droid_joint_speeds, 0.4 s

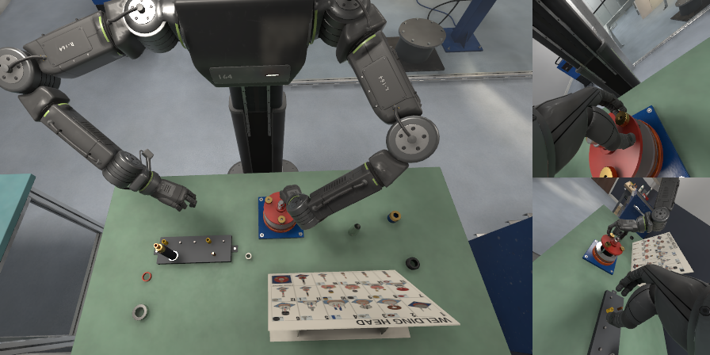R joints 61 77 -99 122 89 -31 -41, 341 -221 205, 0 0 -100, 26 97 0, 37, tips 12 15 105, 20 64 105, 5 64 106, -9 34 55, -18 33 50. L joints 72 29 -120 92 111 -64 -117, 320 116 116, -1 0 -100, 98 20 -1, 36, tips 13 -17 104, 21 -65 105, 5 -67 106, -8 -34 56, -18 -33 51. Torso joints 857. Base. Camera 651 36 936, -46 -1 -89, 2 100 -2

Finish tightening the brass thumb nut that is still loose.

[0.00, 0.00, 0.00, 0.00, 0.00, 0.00, 0.00, 0.54, 0.000, 0.000, 0.000, 0.000, 0.000, 0.000, 0.000, 0.000, 0.000, 0.000, 0.000, 0.000, 0.000, 0.000, 0.000, 0.03, -0.22, -0.07, -0.07, -0.11, -0.26, -0.37, 0.75, 0.000, 0.000, 0.000, -0.001, 0.007, -0.001, 0.000, 0.006, -0.001, 0.000, 0.000, 0.000, 0.000, 0.000, 0.000, 0.000, 0.000, 0.000, 0.000]
